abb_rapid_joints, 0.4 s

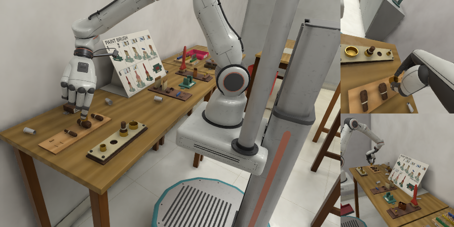R joints -21 25 99 -116 -80 67, 505 309 95, 15 12 -98, -67 75 -1, 10, tips 21 44 176, 22 87 178, 10 64 90, -14 60 80, -31 59 73. Torso joints 463. Base. Camera -88 844 535, 36 -79 -49, -89 -45 8
MoveAbsJ [-20.6,25.1,99.3,-116.2,-79.7,67.3], vmax, fine, tool0;
g_MoveTo 9.8;
Set_thumb [21.3,44.1,176.3];
Set_index [21.9,86.8,178.1];
Set_middle [9.6,63.6,89.9];
Set_ring [-14.2,59.6,79.8];
Set_little [-31.1,59.1,72.5];
Set_torso [463.3];
Set_base [0.0,0.0,0.0];

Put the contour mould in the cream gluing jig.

MoveAbsJ [-25.5,17.1,113.4,-116.3,-76.4,60.8], vmax, fine, tool0;
g_MoveTo 0.0;
Set_thumb [21.5,53.0,174.2];
Set_index [23.1,78.5,175.6];
Set_middle [9.5,63.5,89.8];
Set_ring [-14.5,59.8,79.3];
Set_little [-30.6,59.2,72.5];
Set_base [-0.1,0.1,0.0];
